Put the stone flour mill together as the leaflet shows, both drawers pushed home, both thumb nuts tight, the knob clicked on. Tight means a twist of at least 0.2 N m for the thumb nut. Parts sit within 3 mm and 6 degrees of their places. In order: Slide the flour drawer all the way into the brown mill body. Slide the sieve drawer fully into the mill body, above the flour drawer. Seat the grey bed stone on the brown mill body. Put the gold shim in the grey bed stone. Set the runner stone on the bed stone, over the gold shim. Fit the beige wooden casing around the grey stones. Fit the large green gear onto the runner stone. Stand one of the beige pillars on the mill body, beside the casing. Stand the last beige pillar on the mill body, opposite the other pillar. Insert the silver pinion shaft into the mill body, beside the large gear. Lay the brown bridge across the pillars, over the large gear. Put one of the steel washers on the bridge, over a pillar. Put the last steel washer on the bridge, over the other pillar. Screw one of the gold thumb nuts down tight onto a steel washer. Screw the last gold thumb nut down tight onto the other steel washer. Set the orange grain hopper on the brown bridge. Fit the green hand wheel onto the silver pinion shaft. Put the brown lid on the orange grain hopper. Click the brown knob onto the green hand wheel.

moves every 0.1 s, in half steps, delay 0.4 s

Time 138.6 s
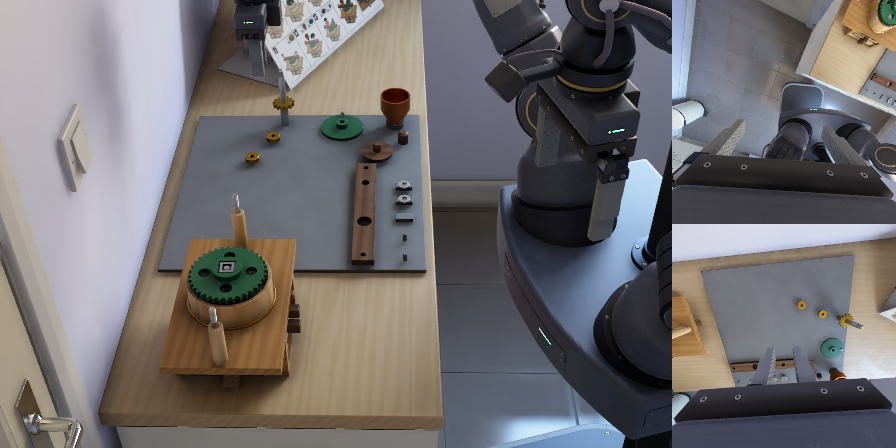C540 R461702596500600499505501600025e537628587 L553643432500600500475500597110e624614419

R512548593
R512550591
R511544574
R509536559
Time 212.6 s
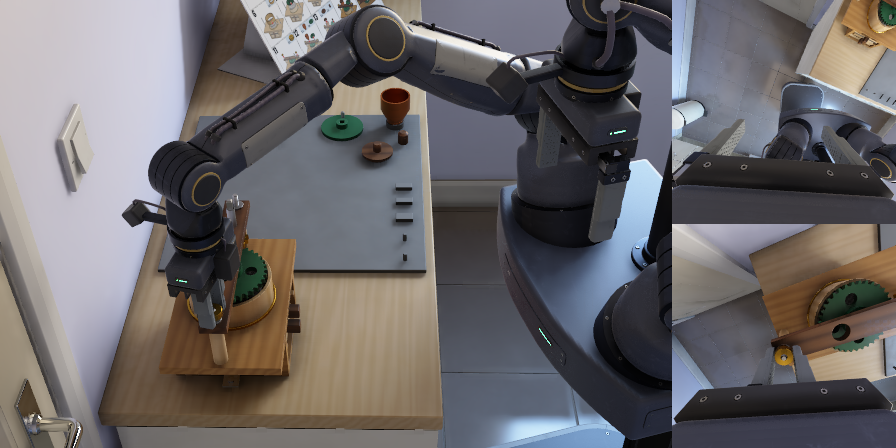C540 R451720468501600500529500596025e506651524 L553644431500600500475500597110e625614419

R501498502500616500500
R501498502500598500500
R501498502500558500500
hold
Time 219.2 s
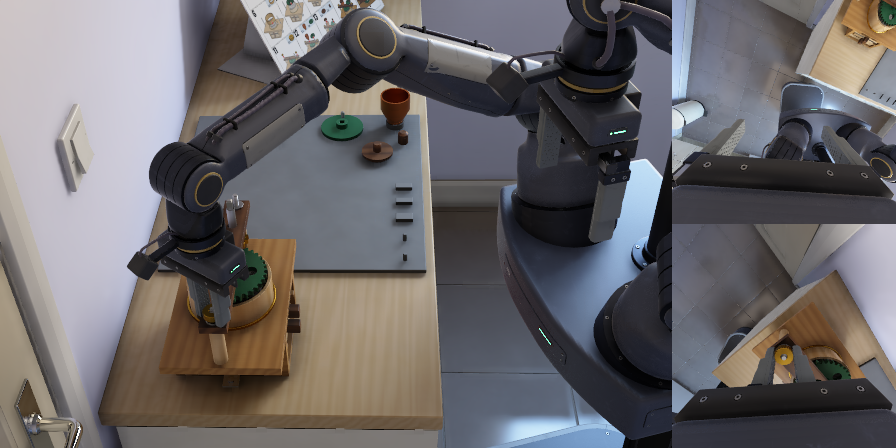C540 R451720468501600500420501560025e503655527 L553644431500600500475500597110e625614419

R501498502500612500500
R501498502502614499500e505498491
R501500502502616499500
R501500502502614501500
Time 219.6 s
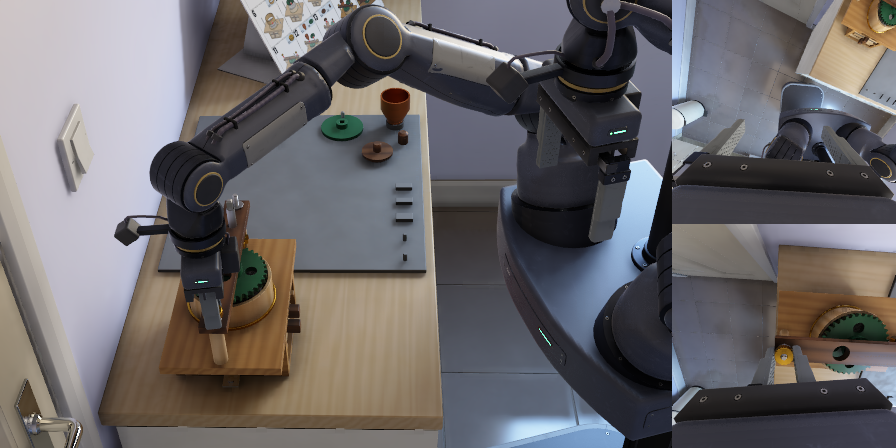C540 R451720468501600499500501600025e505652525 L553644431500600500475500597110e625614419

R501500502502616501500
R501500504502616501500
R501500504500614500500
R501500504500612500500
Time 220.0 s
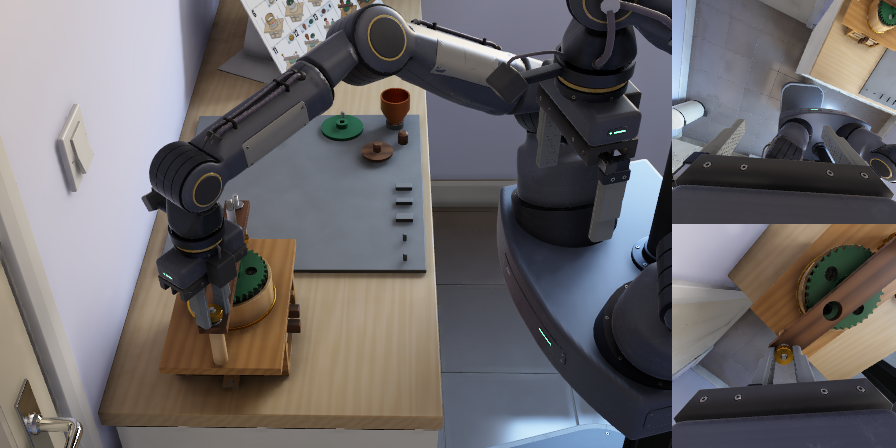C540 R451720468501600499564500577025e506651524 L553644431500600500475500597110e625614419

R501500504502578501500
hold
R501498502500508500500
hold
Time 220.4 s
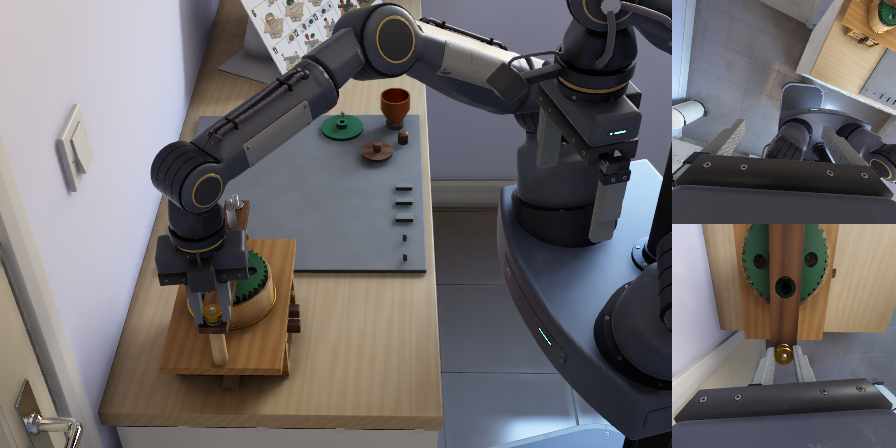C540 R451720468500600499600500506025e508648521 L553644431500600500475500597110e625614419

hold
R501498502500498500510
hold
hold
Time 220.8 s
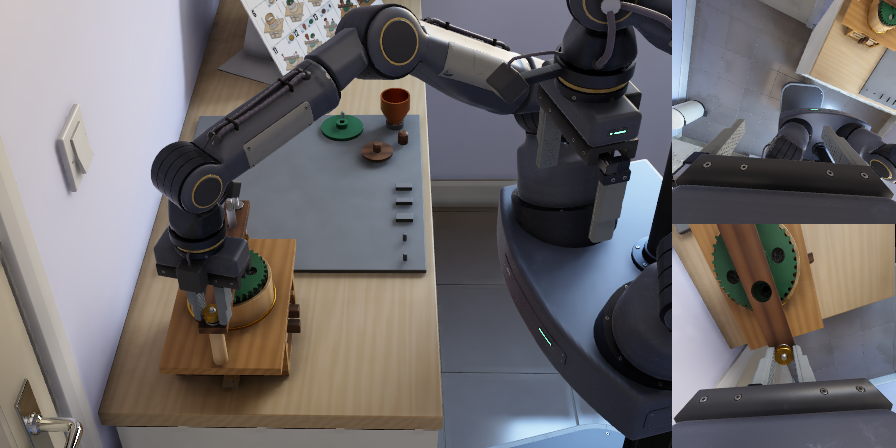C540 R451720468500600499596500471025e509648520 L553644431500600500475500597110e625614419

hold
R503500503500498500500
R503500503500464500500e491508508
R502498501500420500500
R502498501500392500500
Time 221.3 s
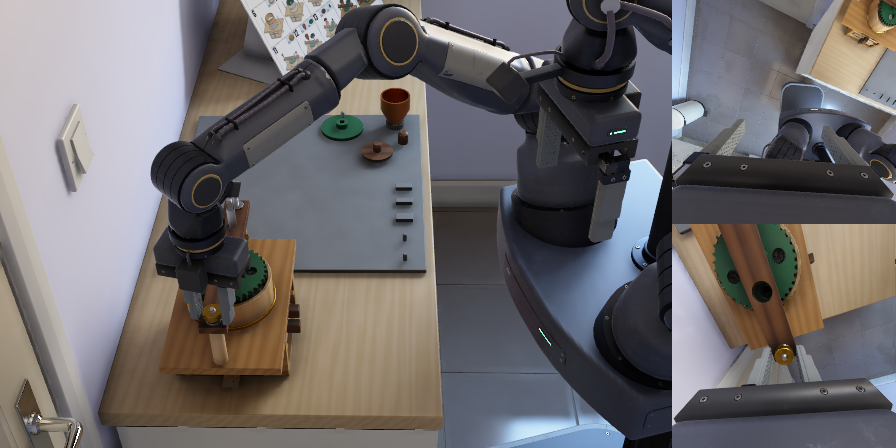C540 R451720468500600500596500472034e509648520 L553644431500600500475500597110e625614419

R502498501498388499500
R501498502498388499500
R501498502498388499500
R501498502499386502500
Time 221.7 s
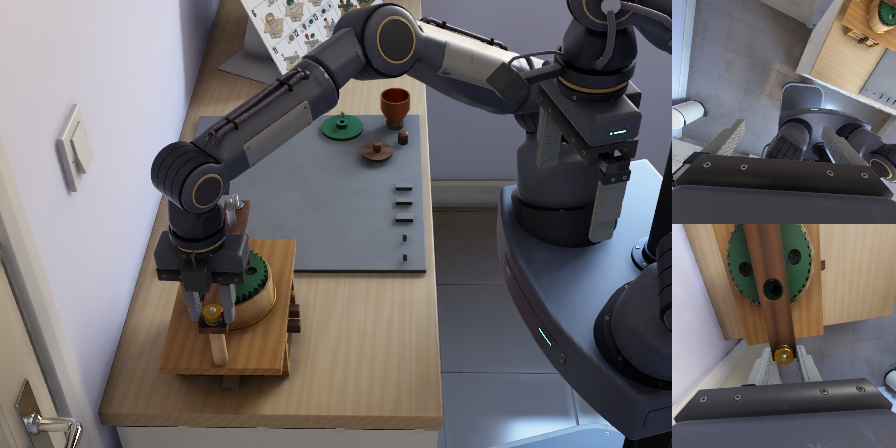C540 R451720469500600500600500498035e508649521 L553644431500600500475500597110e625614419

R503500503499386502500e488512513
R503500503500384500500
R501500502500386500500
R502498501500386500500
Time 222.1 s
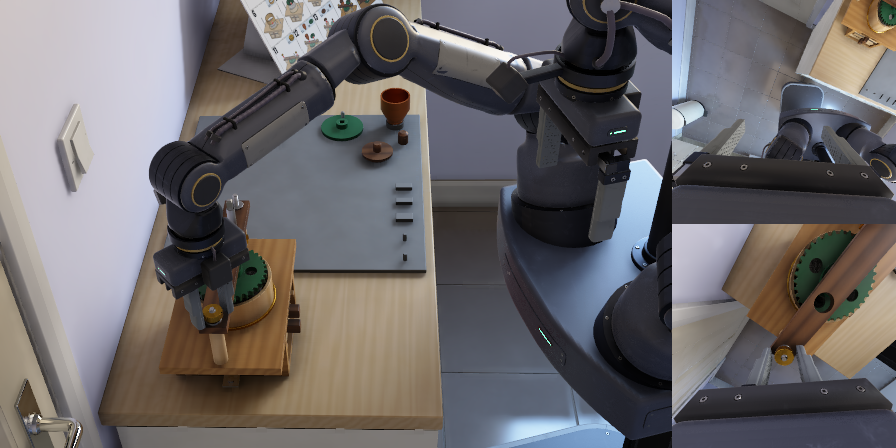C540 R451720468501600499571500570035e506650523 L553644431500600500475500597110e625614419

R502498501498388499500
R501498502498384499500
R501498502500386500500e491516508
R504498501499384502500
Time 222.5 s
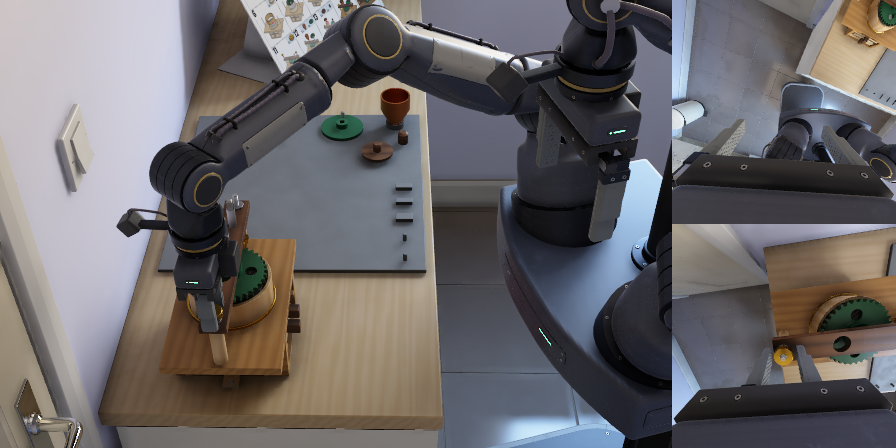C540 R451720469501600500509500600035e505652525 L553644431500600500475500597110e625614419

R502500501500386500500
R501498502500384500500
R502498501500384500500
R501498502498384501500
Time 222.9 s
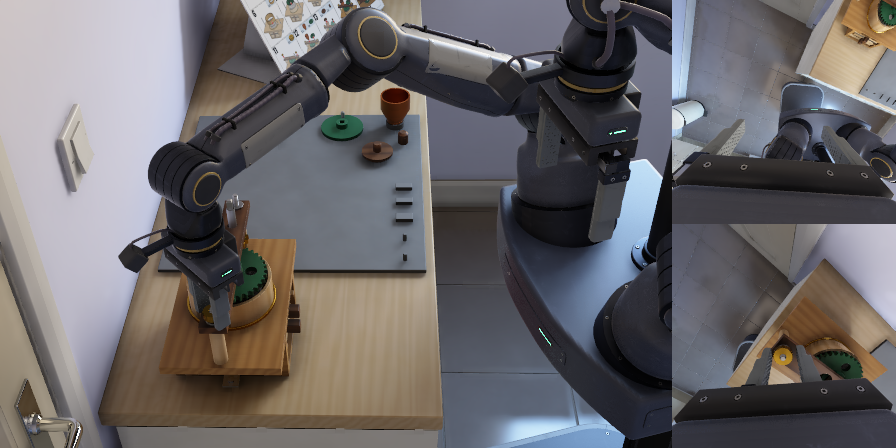C540 R451720469501600500427501569035e503655527 L553644431500600500475500597110e625614419

R501500502498386499500
R501498502500386500500e492518506
R502498501500386500500
R502498501498384501500
